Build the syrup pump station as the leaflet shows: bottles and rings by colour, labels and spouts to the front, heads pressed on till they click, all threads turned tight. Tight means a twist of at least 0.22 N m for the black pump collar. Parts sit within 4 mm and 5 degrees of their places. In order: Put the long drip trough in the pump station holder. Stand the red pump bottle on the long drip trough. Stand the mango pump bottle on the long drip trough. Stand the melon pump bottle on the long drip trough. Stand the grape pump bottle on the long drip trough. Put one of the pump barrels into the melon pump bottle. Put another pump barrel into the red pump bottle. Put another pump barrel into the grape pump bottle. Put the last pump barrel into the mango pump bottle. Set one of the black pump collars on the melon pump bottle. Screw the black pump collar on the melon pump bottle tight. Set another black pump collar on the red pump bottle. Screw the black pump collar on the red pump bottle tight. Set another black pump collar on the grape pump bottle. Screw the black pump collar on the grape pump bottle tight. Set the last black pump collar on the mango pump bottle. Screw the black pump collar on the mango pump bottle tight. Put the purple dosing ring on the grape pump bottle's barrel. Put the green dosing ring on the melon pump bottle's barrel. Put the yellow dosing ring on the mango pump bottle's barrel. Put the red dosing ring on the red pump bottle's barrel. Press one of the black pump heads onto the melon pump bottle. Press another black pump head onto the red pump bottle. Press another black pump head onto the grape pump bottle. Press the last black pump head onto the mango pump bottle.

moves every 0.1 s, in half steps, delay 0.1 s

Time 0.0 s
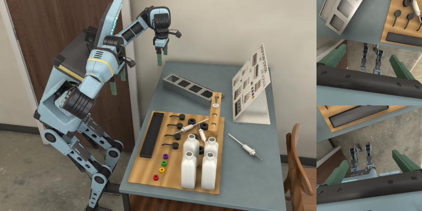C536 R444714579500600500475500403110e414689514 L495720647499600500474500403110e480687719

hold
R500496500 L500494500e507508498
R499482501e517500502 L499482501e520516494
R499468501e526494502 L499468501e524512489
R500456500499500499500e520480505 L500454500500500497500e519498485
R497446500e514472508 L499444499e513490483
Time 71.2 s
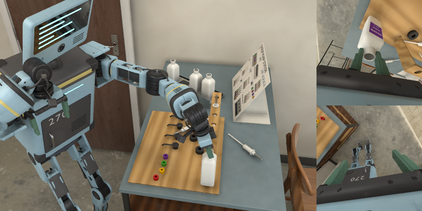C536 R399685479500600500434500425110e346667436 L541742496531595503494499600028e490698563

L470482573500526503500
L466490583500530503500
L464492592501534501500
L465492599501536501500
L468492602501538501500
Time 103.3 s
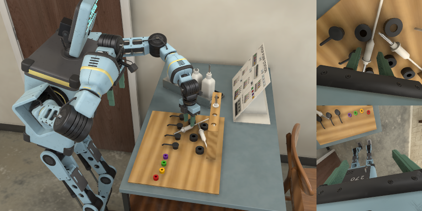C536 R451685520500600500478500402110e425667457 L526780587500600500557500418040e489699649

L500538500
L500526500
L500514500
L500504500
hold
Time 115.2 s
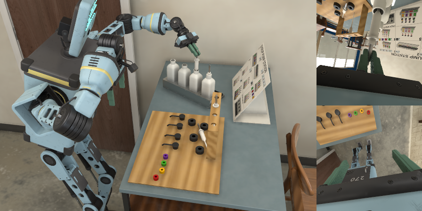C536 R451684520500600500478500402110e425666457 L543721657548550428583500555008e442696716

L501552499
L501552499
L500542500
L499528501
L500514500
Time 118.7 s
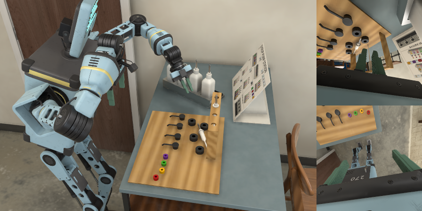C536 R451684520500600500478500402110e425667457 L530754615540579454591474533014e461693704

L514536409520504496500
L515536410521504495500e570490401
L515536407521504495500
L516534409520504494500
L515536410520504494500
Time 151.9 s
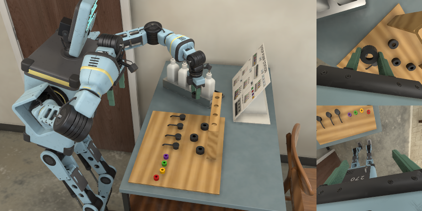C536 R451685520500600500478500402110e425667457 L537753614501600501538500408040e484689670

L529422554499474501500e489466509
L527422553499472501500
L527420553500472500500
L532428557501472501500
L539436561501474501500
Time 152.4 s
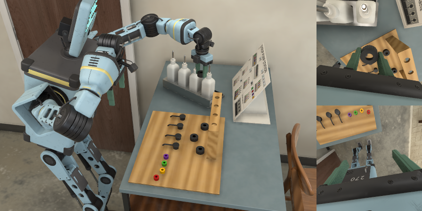C536 R451685520500600500478500402110e425667457 L545731629501600500561500421040e481680672

L543458565500474500500
L543480562500476500500
L530502544500484500500
L516516521501494499500
L506514508
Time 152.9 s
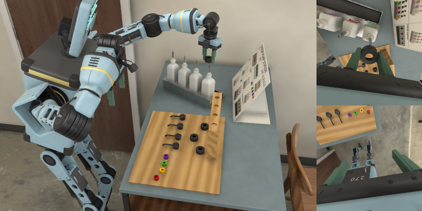C536 R451685520500600500478500402110e425667457 L556721644500600500577500436040e483678666

L501504501
hold
hold
L501512501
L504522504
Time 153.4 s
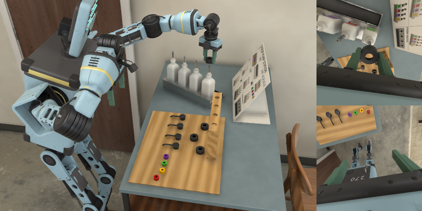C536 R451684520500600500478500402110e425667457 L557723645501600500577500437040e483679666

L504534504499500499500
L504544501500498494500
L503554503501498484500
L501556501502500477500
L500546500499500480500
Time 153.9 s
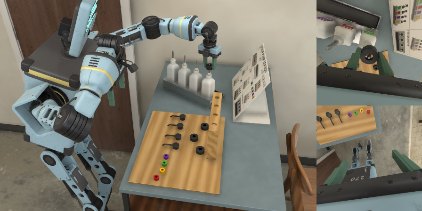C536 R451685520500600500478500402110e425667457 L558735646508600501578494437040e482683672

L500530497499500486500
L497516497
L494510500
L494510500
L499514501
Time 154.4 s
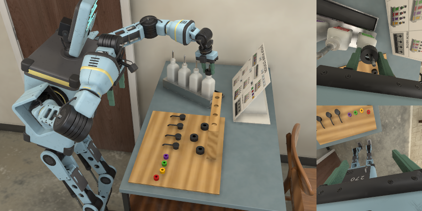C536 R451685520500600500478500402110e425667457 L557742646517599501577487437040e479686680

L507510501
L514504499499500504500
L511502500499500510500
L503502500499500518500
L499504499499500521500
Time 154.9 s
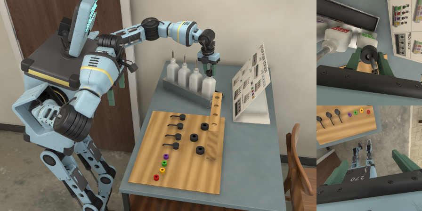C536 R451685520500600500478500402110e425667457 L559744646511599500577491437040e481688676

L499506499499500518500
L499504499500500511500
hold
L500500500
hold
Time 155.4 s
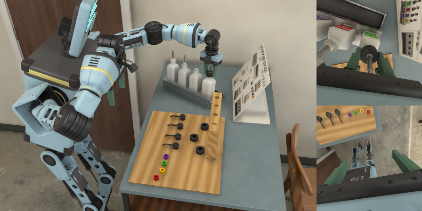C536 R451685520500600500478500402110e425667457 L559744646499600500578501437040e485689667

hold
hold
L497502500
L493504502
L493506502
L497506500499508501500
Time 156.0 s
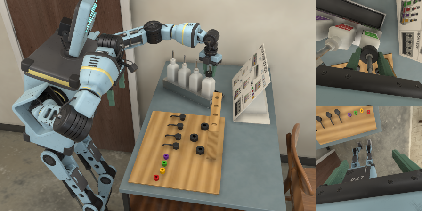C536 R451685520500600500478500402110e425667457 L558745646501600500578500437040e484689669

L500506500499546501500
L500506500500588500500
L500504500500606500500e501498499
L500504500501602501510
L501504501501566501508
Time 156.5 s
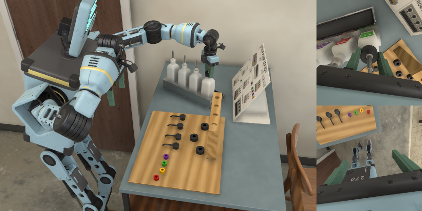C536 R451685520500600500478500402110e425667457 L557745646500600499525499403040e484689670

hold
hold
L499498499500492500500
L499500499500454500500
L500500500500412500500
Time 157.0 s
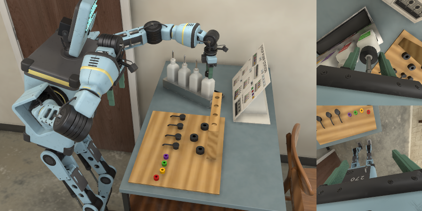C536 R451684520500600500478500402110e425667457 L557745646499600500513500401048e484689669

L501500501500394500500
L500500500500392500500
L500500500500392500500
L500500500500390500500
L500500500500390500500e501490499
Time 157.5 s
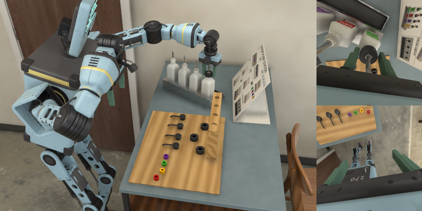C536 R451685520500600500478500402110e425667457 L558745646500600500590500457048e484689669

L500500500500392500500
L501500499500392500500
L500500500500390500500
L499500499500390500500
L500500500500392500500
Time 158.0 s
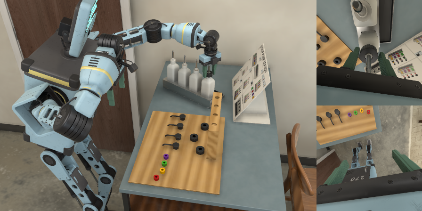C536 R451685520500600500478500402110e425667457 L558745646500600500582500557048e484688669

L500500500500392500500
L500500500500390500500
L500500500500390500500e500490497
L500500500500392500500
L500500500500392500500
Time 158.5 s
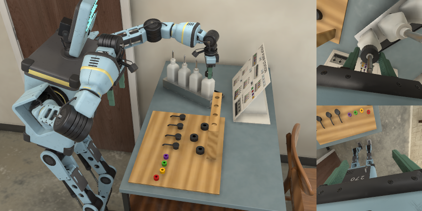C536 R451685520500600500478500402110e425667457 L558745646500600500492500600048e484686669

L500500500500392500500
L500500500500390500500
L500500500500390500500
L500500500500392500500
L500500500500392500500e500488494
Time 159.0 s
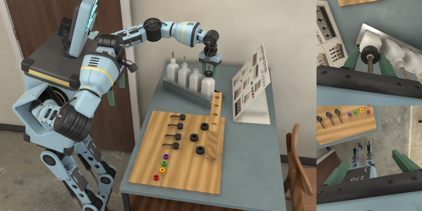C536 R451685520500600500478500402110e425667457 L558745646500600501410500544048e484685669

L500500500499392501500
L500500500499390501500
L500500500500390500500
L500500500500400500500
L499500499500438500500
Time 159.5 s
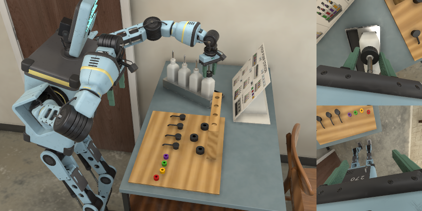C536 R451685520500600500478500402110e425667457 L558745646500600500417500445048e484683668

hold
L500500500
L501500501500500500483
L500500500
hold
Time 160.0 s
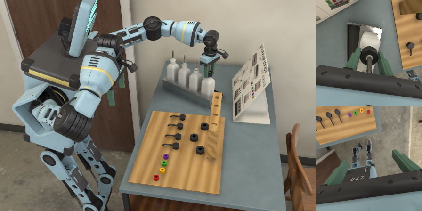C536 R451685520500600500478500402110e425667457 L558745646500600500428500430040e484683667

hold
L500500500500508500500
L500500500500546500500
L500500500500588500500
L500500503500606500500
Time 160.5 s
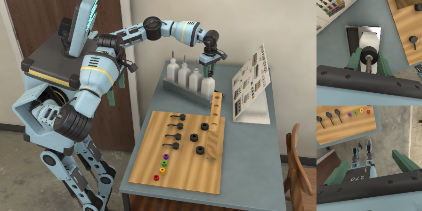C536 R451685520500600500478500402110e425667457 L557745646500600500413500450039e483683668

L500500503500608500500
L501502501501610499500
L501502501501610499500e500500500
L501502501501608499500
L501502501501608499500
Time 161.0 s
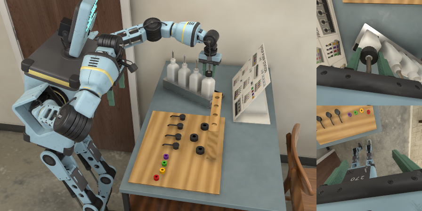C536 R451685520500600500478500402110e425667457 L557745646499600499413500550039e484685668

L501502501501610499500
L503502500500610497500
L503502500500608497500
L503502500500608497500
L501502501500610497500
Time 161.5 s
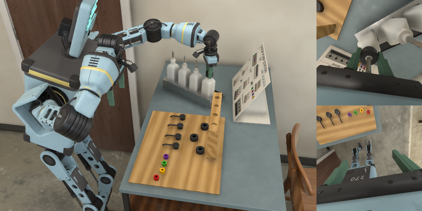C536 R451684520500600500478500402110e425667457 L557745646500600500499500600039e484687669

L501502501501610499500
L503502500501608499500e500498497
L503502500500608497500
L503502500500610497500
L503502500500610497500
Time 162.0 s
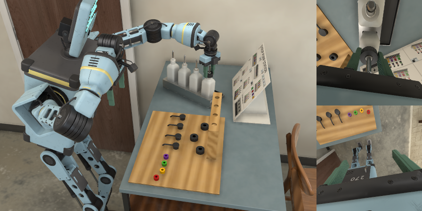C536 R451685520500600500478500402110e425667457 L557745646499600499586501551039e484687669

L503502500500608497500
L503502500500608497500
L503502500500610497500
L503502500500610497500
L503502500500608497500
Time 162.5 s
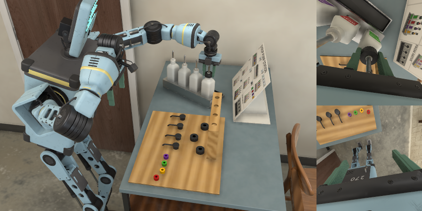C536 R451685520500600500478500402110e425667457 L557746646499600500587501451039e484689669

L503500500500608497500
L503500500499608499500e497496500
L503500500499602499500
L501500499500564497500
hold
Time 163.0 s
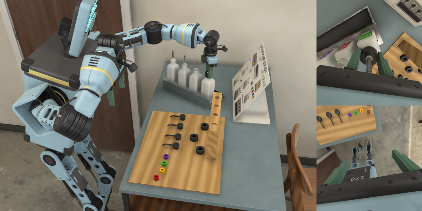C536 R451684520500600500478500402110e425667457 L557746646499600500509500400039e484689669

L503500500499504499500
hold
L501500499
L500500500501500499510
L500500500500500500509
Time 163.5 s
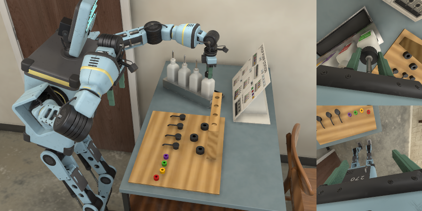C536 R451685520500600500478500402110e425667457 L557746646499600500505500400039e484690669

hold
hold
L500500500499492499500
L500500500499452499500
L500500500500412500500
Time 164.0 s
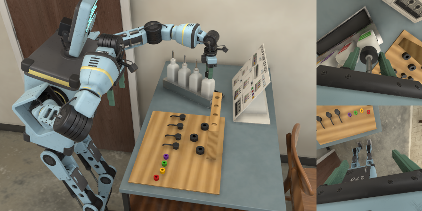C536 R451685520500600500478500402110e425667457 L557746646500600500513500401048e484690669

L500500500501396501500
L500500500501392501500
L500500500500390500500
L500500500500392500500
L500500500500392500500e499488499
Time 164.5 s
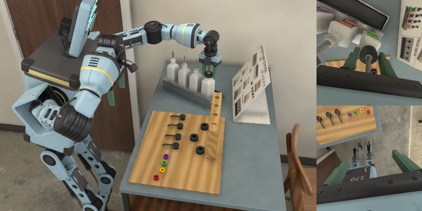C536 R451685520500600500478500402110e425667457 L557746646500600500591500458048e484689669

L500500500500390500500
L500500500500390500500
L500500500500392500500
L500500500500392500500
L500500500500392500500
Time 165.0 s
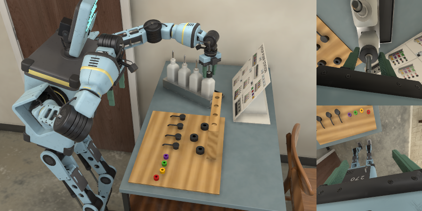C536 R451685520500600500478500402110e425667457 L558746646500600500582500557048e484688669

L500500500500392500500
L500500500500390500500
L500500500500390500500
L500500500500392500500
L500500500500392500500e500490497
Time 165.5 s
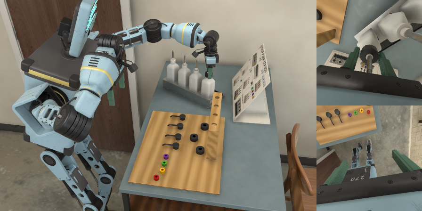C536 R451685520500600500478500402110e425667457 L558746646500600500493500600048e484687669

L500500500500390500500
L500500500500390500500
L500500500500392500500
L500500500499392501500
L500500500499390501500
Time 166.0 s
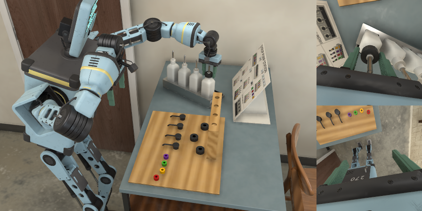C536 R451685520500600500478500402110e425667457 L558746646500600500410500544048e484685669

L500500500500392500500
L500498500500392500500e498486496
L500500500500390500500
L501500499501398501500
L499500499499438501500
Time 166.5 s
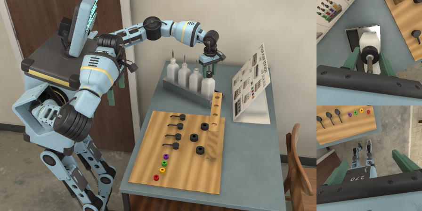C536 R451684520500600500478500402110e425667457 L558746646500600500417501445048e483683668

L500500500
L499500501500498500500
L500502500501500501483
L500500500
hold
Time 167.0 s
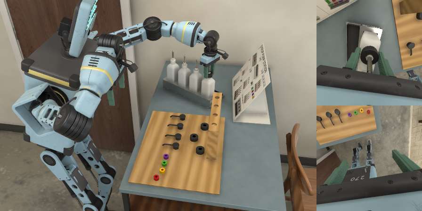C536 R451685520500600500478500402110e425667457 L558746646500600500428500431040e484683667

hold
L500500500499508499500
L500500500499546499500
L500500500500588500500
L501500501500606500500
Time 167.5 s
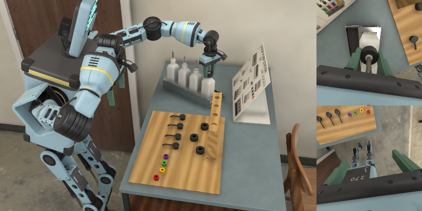C536 R451685520500600500478500402110e425667457 L557746646500600500413500450040e483683668

L501500501500608500500
L500500500501608499500
L500502500500610497500
L501500501500610497500
L503500500501608499500
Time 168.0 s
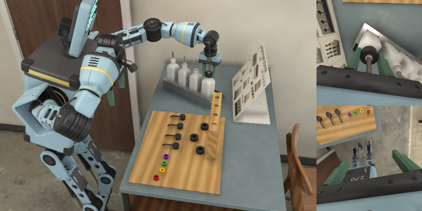C536 R451684520500600500478500402110e425667457 L557746646500600500413500550040e484685669

L503500500501608499500
L503502500500610497500e499498501
L501502501499610499500
L501502499499608499500
L501502499500608497500
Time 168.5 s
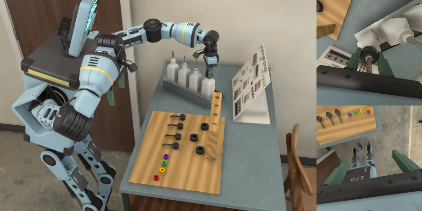C536 R451684520500600500478500402110e425667457 L557746646500600500499500600040e484686668

L503502500500610497500
L501502501500610500500
L501502501500608500500
L500502500500610500500
L501502501501610499500
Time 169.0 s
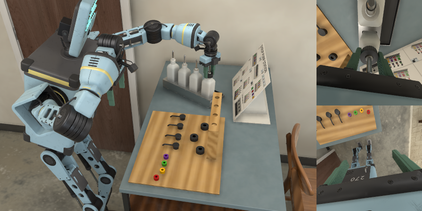C536 R451685520500600500478500402110e425667457 L557746646499600500586501551040e484688669

L501502501500608497500
L501502501500610497500
L501500501501610499500e500496500
L503500500501608499500
L503500500500608497500
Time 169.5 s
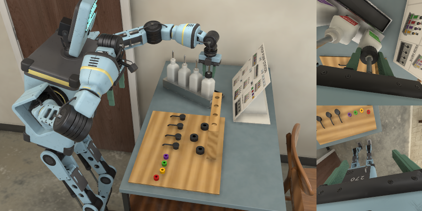C536 R451685520500600500478500402110e425667457 L557746646499600500588501452040e484689669

L503500500500610497500
L503500500500610497500
L501500499500602497500
L501500499499562499500
L501500499500522500500
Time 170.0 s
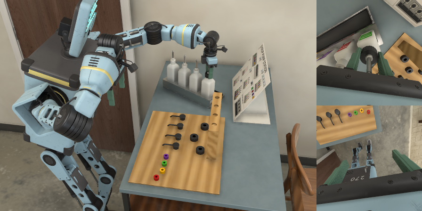C536 R451684520500600500478500402110e425667457 L557746646500600500510500400040e484690670

hold
L500500500
L500500500499500499510
L500500500499500499508
hold
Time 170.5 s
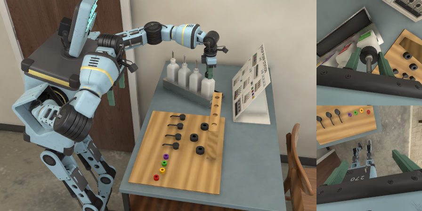C536 R451685520500600500478500402110e425667457 L557746646500600500505500400049e484690670

hold
L500500500500492500500
L500500500500454500500
L500500500500412500500
L500500500500394500500e503492497
